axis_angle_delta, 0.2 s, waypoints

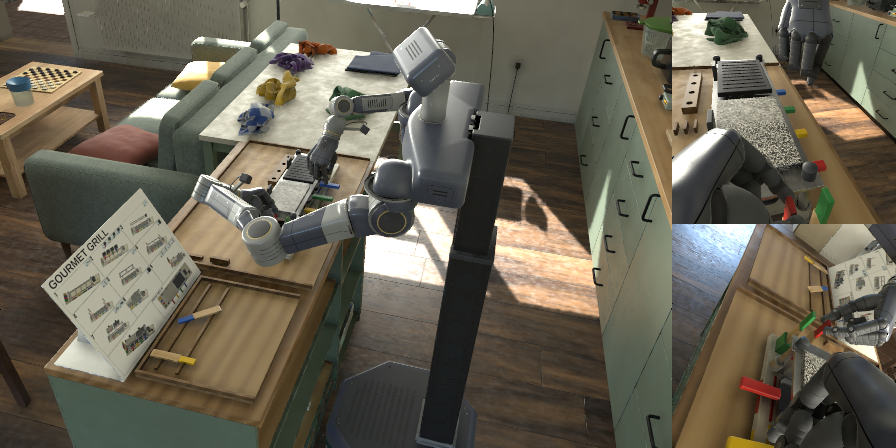R 361 -222 161, 0 0 -100, 26 96 0, 0, tips 21 44 80, 18 45 123, 6 43 75, -10 40 66, -23 39 59. L 455 -17 142, -64 -8 -76, -6 100 -6, 4, tips 16 -33 124, 16 -59 125, 7 -45 63, -10 -43 56, -22 -42 51. Base. Camera -85 1356 1154, 20 -79 -58, -96 -27 3

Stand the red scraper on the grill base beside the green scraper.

right position: 0.0 0.0 0.0; thumb: 0.1 0.0 -0.1; index: -0.1 0.3 0.1; middle: 0.0 0.0 0.0; ring: 0.0 0.0 0.0; little: 0.0 0.1 0.0
left position: 0.0 0.0 0.0; rotation: 0.02 -0.99 -0.14 0.1; gripper: 0.0; thumb: 0.0 -0.1 0.0; index: 0.0 0.1 0.0; middle: 0.0 0.0 0.0; ring: 0.0 0.1 0.0; little: 0.0 0.0 0.0
base: 0.0 0.0 0.0
